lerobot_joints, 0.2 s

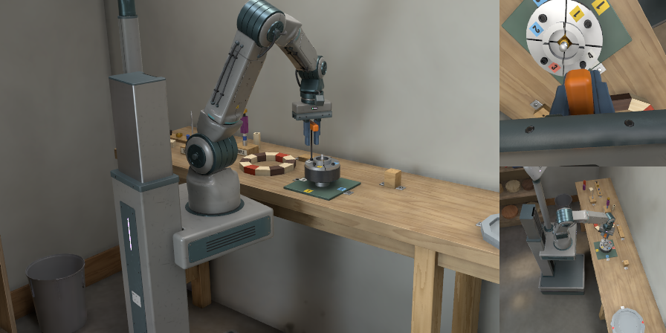R joints 77 24 88 126 151 -57 140, 413 -16 141, -1 0 -100, -92 39 1, 17. Torso joints 434. Base. Camera -892 -1448 720, 57 76 -32, 79 -61 -4
{"j1.pos": 77.0, "j2.pos": 24.3, "j3.pos": 87.6, "j4.pos": 126.2, "j5.pos": 151.0, "j6.pos": -56.8, "j7.pos": 140.3, "grip.pos": 16, "t1.pos": 433.8, "forward.pos": 0.0, "left.pos": 0.0, "turn_left.pos": 0.0}

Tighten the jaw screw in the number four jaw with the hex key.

{"j1.pos": 77.4, "j2.pos": 24.3, "j3.pos": 87.6, "j4.pos": 126.3, "j5.pos": 151.4, "j6.pos": -56.4, "j7.pos": 140.8, "grip.pos": 0, "t1.pos": 433.8, "forward.pos": 0.0, "left.pos": 0.0, "turn_left.pos": 0.0}
